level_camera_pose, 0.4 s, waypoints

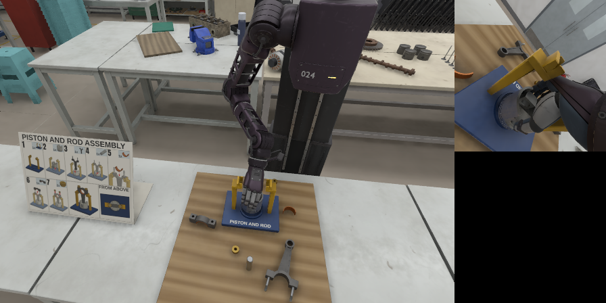R 87 697 523, -15 99 2, -11 1 -99, 59, tips 14 5 105, 18 77 106, 3 77 105, -10 74 102, -24 75 92. Base. Camera 789, 0 68 74, 100 0 0
R522674381485599502489501401059t500500500i500500500m500500500r500500500l500500500 B500500500

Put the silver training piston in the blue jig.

R522674379485599502489500401044t500532494i500484500m500486498r501496500l500501499
